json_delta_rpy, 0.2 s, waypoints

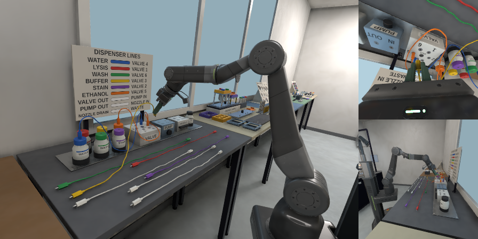R 669 -278 171, 52 -13 -84, 3 99 -14, 14. Base. Camera 370 615 410, 19 -94 -28, -97 -22 9

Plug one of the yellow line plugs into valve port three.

{"arm": {"position": {"x": 49.8, "y": 12.9, "z": -37.5}, "rotation": {"roll": 6.0, "pitch": -11.1, "yaw": -8.1}, "grip": 0.00}, "base": {"forward": 0.3, "left": 0.1, "turn_left": 0.0}}
